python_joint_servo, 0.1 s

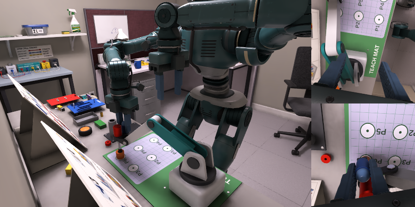R joints 82 14 -91 79 -97 85 -130, 494 -18 110, 0 1 -100, -27 96 1, 22. L joints 108 39 -97 109 -75 90 -25, 420 136 260, 1 0 -100, -100 7 -1, 56. Torso joints 391. Base. Camera 803 519 452, -60 -70 -38, -75 66 -3
right.servo_j([1.425, 0.241, -1.581, 1.378, -1.694, 1.491, -2.272])
right.gripper.move(0.022)
left.servo_j([1.894, 0.676, -1.696, 1.895, -1.317, 1.568, -0.442])
left.gripper.move(0.056)
torso.move(0.391)
base.move(0.000, 0.000, 0.000)

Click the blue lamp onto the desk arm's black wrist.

right.servo_j([1.420, 0.240, -1.584, 1.375, -1.697, 1.486, -2.274])
right.gripper.move(0.013)
left.servo_j([1.893, 0.676, -1.696, 1.894, -1.317, 1.568, -0.442])
